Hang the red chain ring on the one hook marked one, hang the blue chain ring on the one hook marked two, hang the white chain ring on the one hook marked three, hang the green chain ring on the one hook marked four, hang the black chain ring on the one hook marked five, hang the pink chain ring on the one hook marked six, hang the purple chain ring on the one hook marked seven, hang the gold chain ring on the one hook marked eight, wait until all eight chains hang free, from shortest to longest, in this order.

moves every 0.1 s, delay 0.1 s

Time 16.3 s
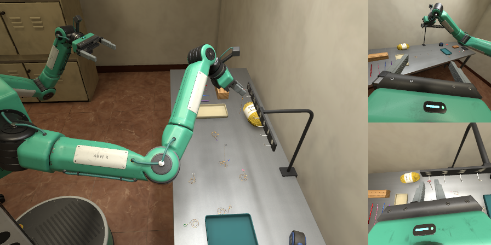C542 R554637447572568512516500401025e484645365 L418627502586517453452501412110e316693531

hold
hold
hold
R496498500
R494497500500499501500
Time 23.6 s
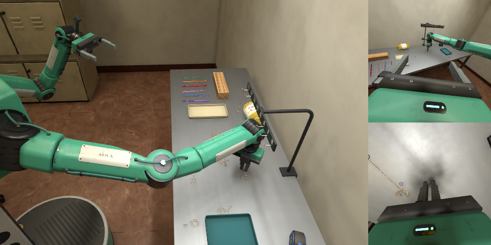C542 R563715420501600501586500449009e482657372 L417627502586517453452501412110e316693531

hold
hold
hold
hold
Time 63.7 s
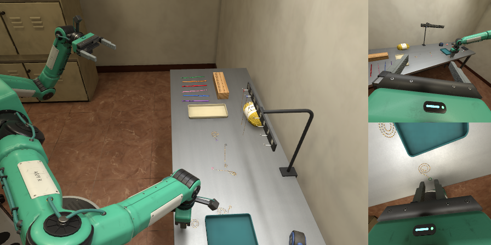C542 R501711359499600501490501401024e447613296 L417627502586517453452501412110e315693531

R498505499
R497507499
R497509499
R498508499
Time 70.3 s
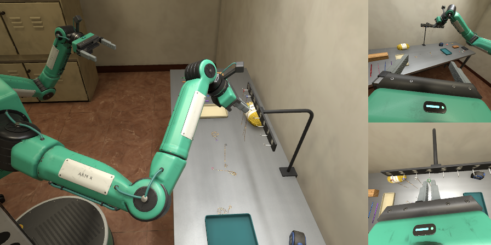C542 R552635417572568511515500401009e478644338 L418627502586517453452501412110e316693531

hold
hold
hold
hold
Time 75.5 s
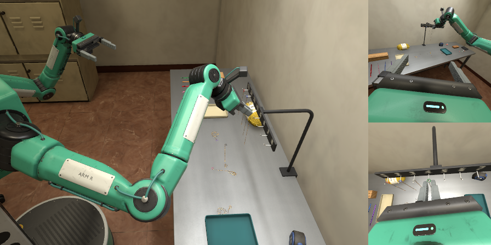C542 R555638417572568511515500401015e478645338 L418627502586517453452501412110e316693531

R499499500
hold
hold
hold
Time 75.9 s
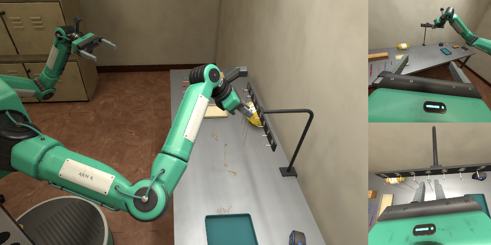C542 R555638417572568511515500401025e478645339 L418627502586517453452501412110e316693531

hold
hold
hold
hold
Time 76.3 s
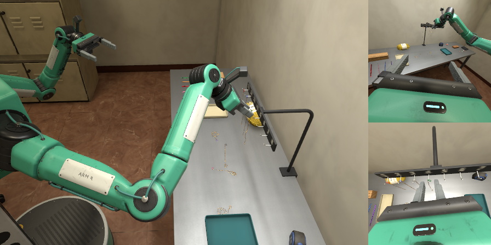C542 R555638417572568511515500401025e478645339 L417627502586517453452501412110e315693531

hold
hold
hold
hold
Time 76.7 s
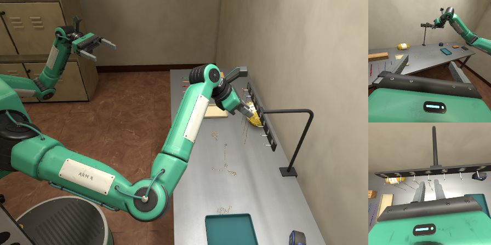C542 R555638417572568511515500401025e478645339 L417627502586517453452501412110e316693531

hold
hold
hold
hold
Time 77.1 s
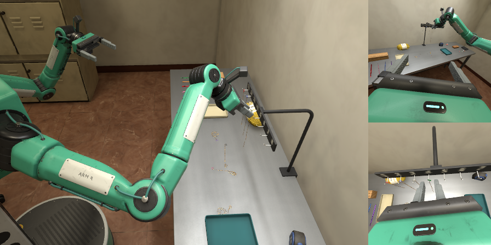C542 R555638417572568511515500401025e478645339 L417627502586517453452501412110e315693531

hold
hold
hold
hold
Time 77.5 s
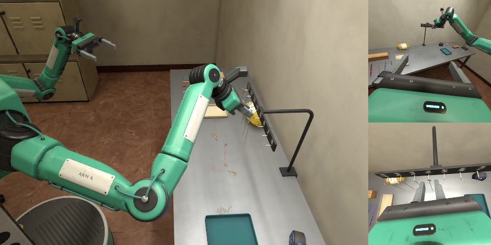C542 R555638417572568511515500401025e478645339 L417627502586517453452501412110e316693531

hold
hold
hold
hold
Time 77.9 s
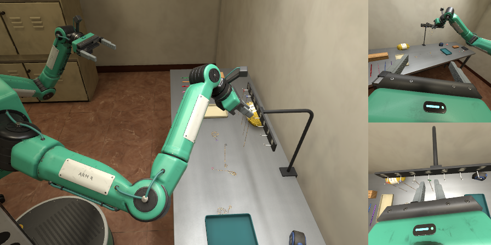C542 R555638417572568511515500401025e478645339 L417627502586517453452501412110e316693531

hold
hold
hold
hold
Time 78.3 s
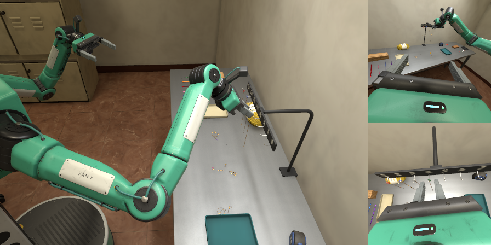C542 R555638417572568511515500401025e478645339 L417627502586517453452501412110e315693531

hold
hold
hold
hold
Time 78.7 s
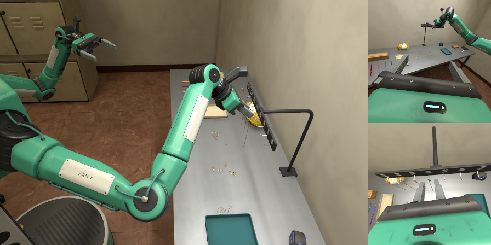C542 R555638417572568511515500401025e478645339 L417627502586517453452501412110e316693531

hold
hold
hold
hold
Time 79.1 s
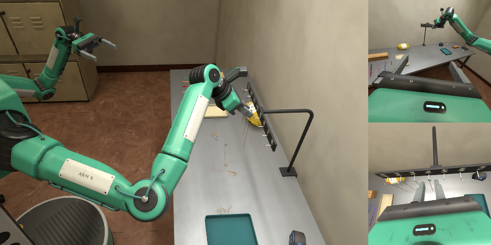C542 R555638417572568511515500401025e478645339 L417627502586517453452501412110e316693531

hold
hold
hold
hold
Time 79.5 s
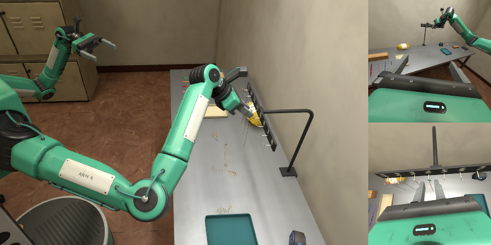C542 R555638417572568511515500401025e478645339 L417627502586517453452501412110e316693531

R496497500
R493497500500499501500
R488500502500497502500
R483505504499495504500
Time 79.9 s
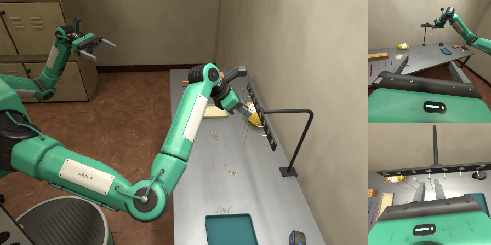C542 R553638418571569512517500401025e478645338 L418627502586517453452501412110e316693531

R479515508498491506500
R476524513498488508500
R474531516498487509500
R474536518497486510500
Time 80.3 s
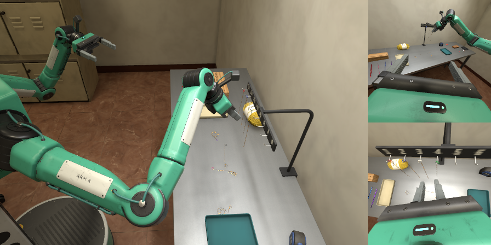C542 R544646422562576520531500405025e477645335 L417627502586517453452501412110e315693531

R476538519496486510500
R480539519495486509500
R486541520495486509500
R491543521495486509500
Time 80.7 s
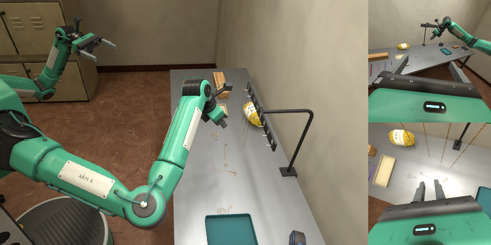C542 R535664431545585526550499414025e476649336 L417627502586517453452501412110e316693531

R495543521494486509500
R496544522493485509500
R496543522493486508500
R496543521493486507500
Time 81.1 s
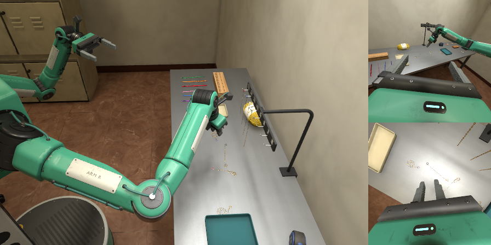C542 R534684440527593525568500427025e478656345 L418627502586517453452501412110e316693531

R497542521493486506500
R499540520492486506500
R503534518491486505500
R509527515491486505500
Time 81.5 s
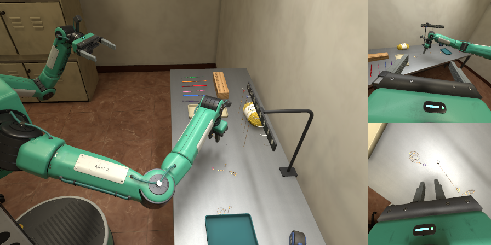C542 R534703449512598518582500443025e479662359 L417627502586517453452501412110e316693531

R517517510492487504500
R522510506492487504500
R523505503492489503500
R520502502493491502500
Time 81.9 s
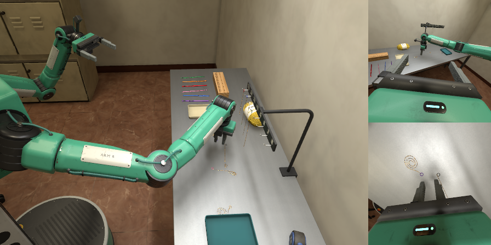C542 R542711454502600507592501461025e480662377 L418627502586517453452501412110e316693531

R515500501495493500500
R509499500497496500500
R504498499
R500498500500500499500
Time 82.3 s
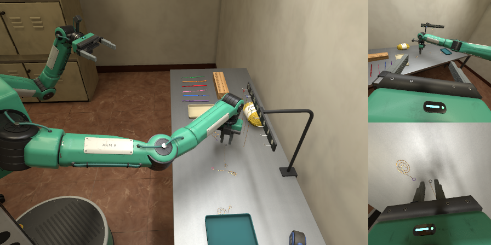C542 R548711454499600501595501470025e480658390 L417627502586517453452501412110e316693531

hold
hold
R499498499
R499498499500500500493
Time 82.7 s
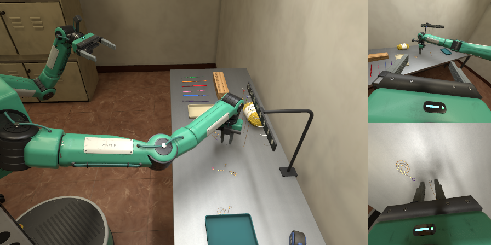C542 R548711454500600501595500470025e480658390 L417627502586517453452501412110e316693531

R499499500500497500500
R498501501500494500500
R498504502500490500500
R499505502500488500500
